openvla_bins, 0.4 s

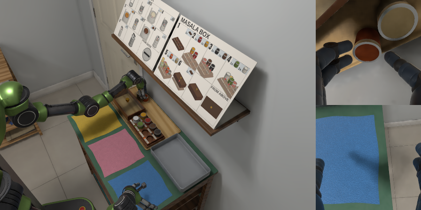R -60 445 1246, 48 34 81, 55 61 -58, 126, tips 0 -75 146, 12 74 147, -12 74 147. L -93 -74 1848, 26 69 68, 13 -72 69, 45, tips 0 32 145, 12 -30 147, -12 -31 146. Base. Camera 1343, 0 -69 -72

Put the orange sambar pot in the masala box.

128 128 128 128 128 128 255 128 128 128 128 128 128 128 128 128 128 133 133 128 128 128 93 128 128 128 128 128 128 128 128 128 128 128 128
